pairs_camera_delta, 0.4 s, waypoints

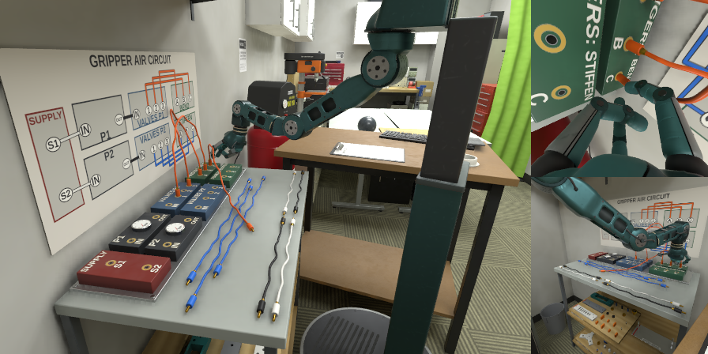R -207 -86 1356, -68 56 47, -60 -80 8, 28, tips 0 30 107, 16 9 152, -16 9 152. Base. Camera 1350, 0 -93 -36

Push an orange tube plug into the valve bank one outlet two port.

position x=+78 y=+9 z=-53 rotation rx=-10.5 ry=+4.2 rz=+12.5 grip=-1 thumb thumb_x=+0 thumb_y=+0 thumb_z=+0 index index_x=+0 index_y=+0 index_z=+0 middle middle_x=+0 middle_y=+1 middle_z=-1 | base forward=+0 left=+0 turn_left=+0.0
